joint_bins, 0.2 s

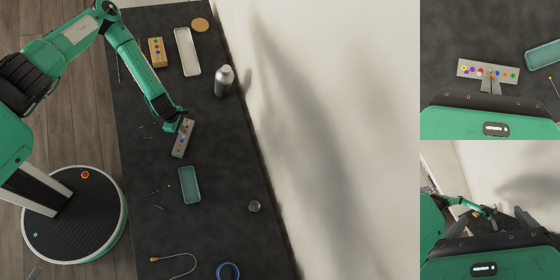R joints 50 29 -19 112 -64 70 -30, 513 -70 1465, -10 99 -7, 99 10 -1, 110. L joints -36 68 5 114 -138 52 -135, 406 532 948, 37 10 -92, 26 -97 0, 0. Torso joints 851. Camera 683 85 2152, -12 37 -92, 85 52 10

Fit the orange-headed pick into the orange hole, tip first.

128 128 128 128 128 128 128 255 112 132 151 137 136 135 127 0 128
